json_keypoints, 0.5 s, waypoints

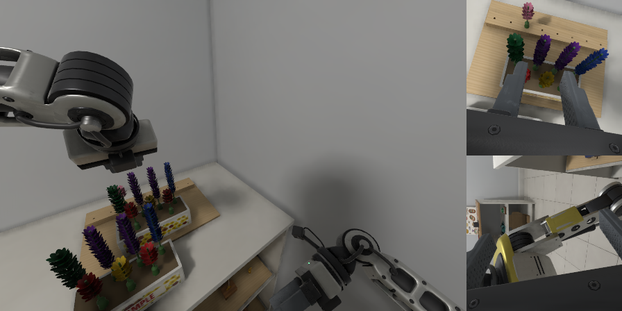R 270 -90 51, -30 85 -43, 50 -24 -83, 110. L 433 222 293, 57 40 -72, 58 -82 0, 36. Base. Camera 132 -2 458, 90 -2 -44, -3 -100 0
{"right": {"points": [306.8, -191.7, 103.1, 238.0, -73.9, 105.6, 302.9, -105.4, -2.6]}, "left": {"points": [364.6, 173.9, 379.2, 448.8, 199.2, 292.8, 416.4, 244.7, 292.7]}, "base": [0.0, 0.0, 0.000]}

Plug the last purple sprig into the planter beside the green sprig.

{"done": true}
